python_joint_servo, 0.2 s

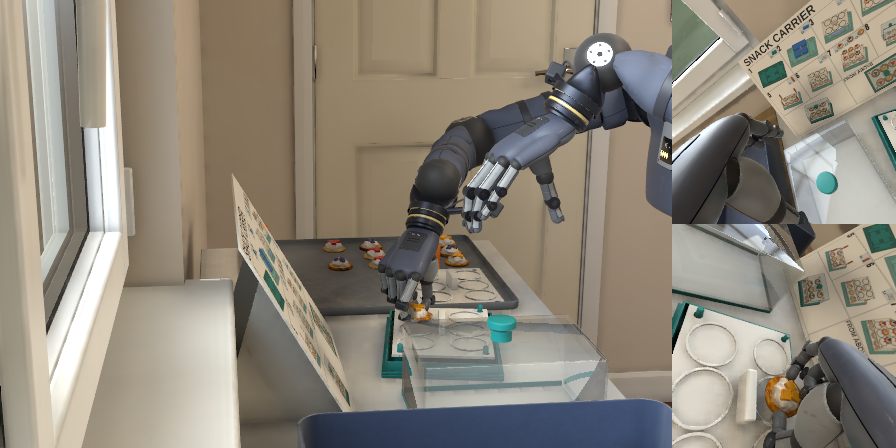R joints 72 16 -82 83 59 -55 22, 584 66 829, 1 0 -100, 67 74 1, 23, tips 16 20 107, 17 72 108, 6 44 64, -10 41 58, -22 41 52. L joints 94 69 -72 111 74 -82 42, 534 320 1052, 0 0 -100, -100 0 0, 96, tips 15 12 123, 21 -106 124, 4 -106 125, -13 -107 122, -28 -104 102. Torso joints 626. Base. Camera 1061 1617 1411, -21 -94 -26, -98 22 0
right.servo_j([1.252, 0.276, -1.434, 1.440, 1.029, -0.961, 0.384])
right.gripper.move(0.023)
right.move_thumb(0.016, 0.020, 0.107)
right.move_index(0.017, 0.072, 0.108)
right.move_middle(0.006, 0.044, 0.064)
right.move_ring(-0.010, 0.041, 0.058)
right.move_little(-0.022, 0.041, 0.052)
left.servo_j([1.640, 1.198, -1.265, 1.940, 1.296, -1.427, 0.732])
left.gripper.move(0.096)
left.move_thumb(0.015, 0.012, 0.123)
left.move_index(0.021, -0.106, 0.124)
left.move_middle(0.004, -0.106, 0.125)
left.move_ring(-0.013, -0.107, 0.122)
left.move_little(-0.028, -0.104, 0.102)
torso.move(0.626)
base.move(0.000, 0.000, 0.000)

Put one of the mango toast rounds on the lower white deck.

right.servo_j([1.231, 0.273, -1.441, 1.432, 1.009, -0.944, 0.386])
right.gripper.move(0.008)
right.move_thumb(0.016, 0.023, 0.106)
right.move_index(0.018, 0.068, 0.107)
right.move_little(-0.021, 0.040, 0.053)
